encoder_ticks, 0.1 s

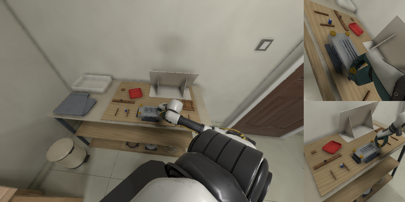R joints -21 48 116 21 -57 39, 374 -415 79, -1 -1 -100, 98 -22 0, 14, tips 19 34 124, 25 64 125, 5 61 125, -10 41 58, -21 40 53. Torso joints 414. Base. Head -39 45. Camera 55 -56 719, 54 -44 -72, -63 -78 0
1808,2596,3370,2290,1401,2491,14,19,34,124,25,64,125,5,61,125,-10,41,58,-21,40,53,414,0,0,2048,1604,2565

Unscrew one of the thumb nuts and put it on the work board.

1761,2734,3347,2518,1569,2266,0,16,57,114,22,51,120,6,50,119,-10,42,56,-21,41,52,414,0,0,2048,1605,2564
